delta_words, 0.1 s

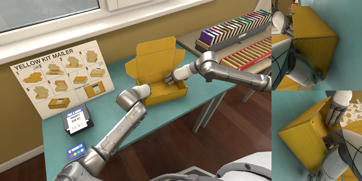R 192 627 616, -16 86 48, -96 -1 -29, 55, tips 13 15 134, 24 86 135, 6 87 136, -12 86 131. L -16 623 551, -25 62 74, -95 -1 -31, 5, tips 17 -39 134, 23 -59 132, 6 -60 133, -11 -60 130. Base. Camera 649, -5 75 66, 100 7 0

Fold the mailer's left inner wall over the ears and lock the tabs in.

R right 1 down 7 away 2 tipright 1 close 1t500500501i502498500r500500500 L left 1 down 18 away 2 tipaway 3 cw 1 close 5t503475490i499504499m500502499r500503499
